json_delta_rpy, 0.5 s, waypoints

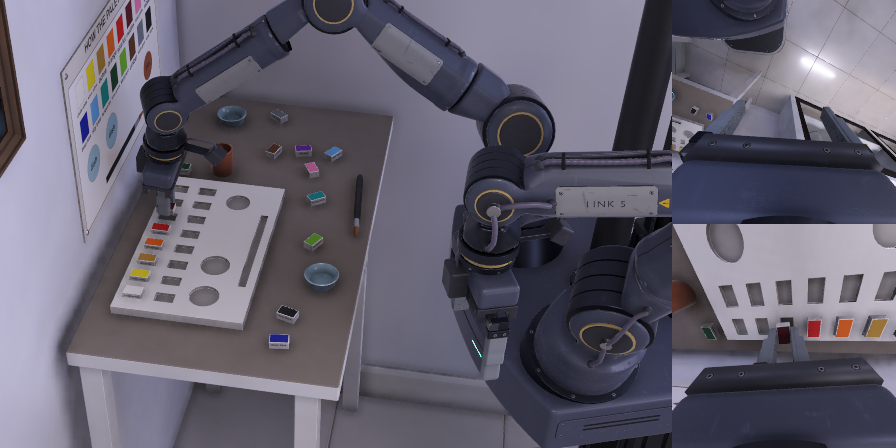R 596 -373 43, 3 -17 -98, 34 93 -15, 18. L 261 241 270, 0 0 -100, 0 100 0, 110. Base. Camera 643 1154 1209, -17 -76 -62, -98 20 3

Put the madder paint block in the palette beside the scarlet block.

{"right": {"position": {"x": 0.1, "y": 2.0, "z": -5.7}, "grip": 0.11}, "left": {"position": {"x": 0.1, "y": 0.0, "z": 0.0}, "rotation": {"roll": -0.1, "pitch": 0.0, "yaw": 0.0}}}
